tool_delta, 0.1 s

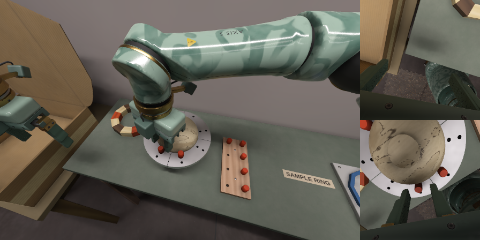R -47 300 184, -1 100 -1, 80 0 -60, 36. L -335 282 182, 0 100 0, 99 0 -15, 110. Base. Camera 430, 0 76 65, 100 0 0

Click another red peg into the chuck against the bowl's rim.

R526519468500500501500 L500501500 B500500500
